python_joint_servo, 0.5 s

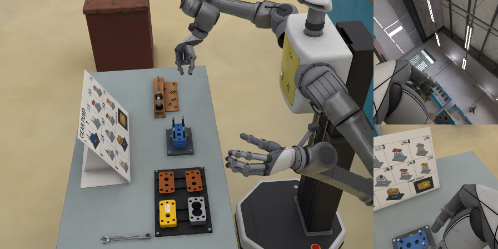R joints 80 50 -47 118 -104 103 -49, 509 -52 325, 1 51 -86, 71 -61 -35, 13, tips 15 29 134, 17 70 136, 6 47 80, -11 43 71. L joints -37 51 48 141 12 -23 141, 397 541 492, 88 -45 14, -41 -88 -23, 104, tips 9 10 133, 25 -112 135, 7 -113 135, -11 -113 131. Torso joints 761. Base. Camera 554 1336 1279, -2 -75 -66, -100 6 -3
right.servo_j([1.405, 0.868, -0.828, 2.066, -1.815, 1.806, -0.847])
right.gripper.move(0.013)
right.move_thumb(0.015, 0.029, 0.134)
right.move_index(0.017, 0.070, 0.136)
right.move_middle(0.006, 0.047, 0.080)
right.move_ring(-0.011, 0.043, 0.071)
left.servo_j([-0.637, 0.895, 0.837, 2.456, 0.208, -0.409, 2.460])
left.gripper.move(0.104)
left.move_thumb(0.009, 0.010, 0.133)
left.move_index(0.025, -0.112, 0.135)
left.move_middle(0.007, -0.113, 0.135)
left.move_ring(-0.011, -0.113, 0.131)
torso.move(0.761)
base.move(0.000, 0.000, 0.000)

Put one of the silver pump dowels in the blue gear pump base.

right.servo_j([1.729, 0.543, -1.408, 1.772, -1.603, 1.971, -0.373])
right.gripper.move(0.007)
right.move_thumb(0.016, 0.036, 0.133)
right.move_index(0.017, 0.063, 0.134)
left.servo_j([-0.636, 0.888, 0.830, 2.458, 0.203, -0.405, 2.456])
torso.move(0.765)
